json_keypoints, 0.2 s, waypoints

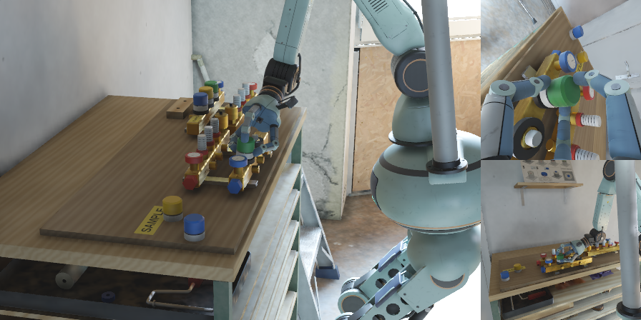R 331 259 96, 16 89 -43, 89 6 46, 37, tips 0 -23 144, 25 13 146, -20 19 145. Base. Camera 4 1830 700, 20 -91 -37, -98 -21 0
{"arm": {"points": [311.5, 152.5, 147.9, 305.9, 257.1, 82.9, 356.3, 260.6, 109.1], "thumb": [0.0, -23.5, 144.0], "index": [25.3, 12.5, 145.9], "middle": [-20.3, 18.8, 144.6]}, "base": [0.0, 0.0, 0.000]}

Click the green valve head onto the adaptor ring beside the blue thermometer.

{"arm": {"points": [313.6, 151.3, 132.5, 314.7, 258.5, 74.6, 351.9, 260.4, 94.2], "thumb": [0.0, 1.9, 130.5], "index": [-10.6, -6.6, 122.2], "middle": [11.0, -6.3, 121.8]}}
